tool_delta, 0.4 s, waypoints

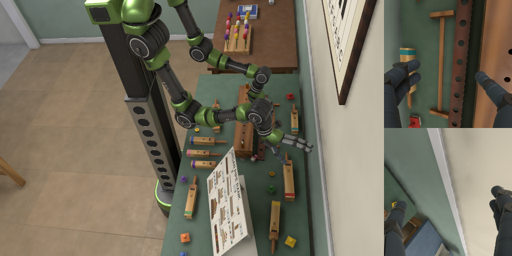R 243 1063 724, 73 55 -40, 51 -84 -21, 126, tips 0 -75 146, 12 74 147, -12 74 147. L 193 1356 1215, 27 92 -29, -92 33 20, 86, tips 0 52 145, 12 -50 146, -12 -51 146. Base. Camera 1481, -11 76 64, 99 14 0

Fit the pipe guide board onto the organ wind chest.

R500500500i500500500m500500500 L500494515506494438501t500500500i500500500m500500500 B500500500
